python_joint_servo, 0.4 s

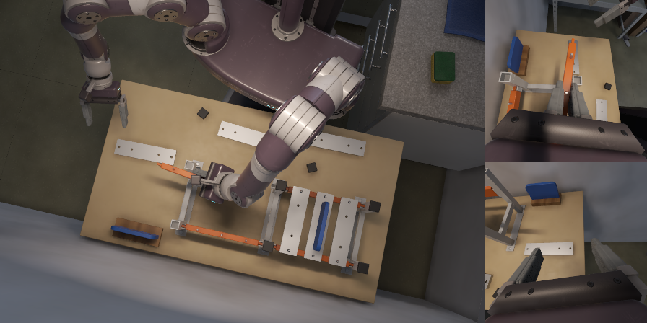R joints 51 29 31 113 98 44 9, 393 -353 167, 64 30 -70, 42 -91 0, 94. L joints -13 23 22 110 79 38 40, 420 -29 237, 9 -63 -77, -99 -13 -1, 15. Torso joints 781. Base. Camera 469 140 1522, -11 -6 -99, -47 89 0
right.servo_j([0.886, 0.512, 0.545, 1.974, 1.706, 0.770, 0.157])
right.gripper.move(0.094)
left.servo_j([-0.220, 0.401, 0.379, 1.919, 1.371, 0.657, 0.700])
left.gripper.move(0.015)
torso.move(0.781)
base.move(0.000, 0.000, 0.000)

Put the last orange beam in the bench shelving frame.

right.servo_j([0.885, 0.512, 0.545, 1.974, 1.708, 0.769, 0.156])
left.servo_j([0.033, 0.306, 0.450, 2.052, 1.260, 0.731, 0.508])
left.gripper.move(0.001)
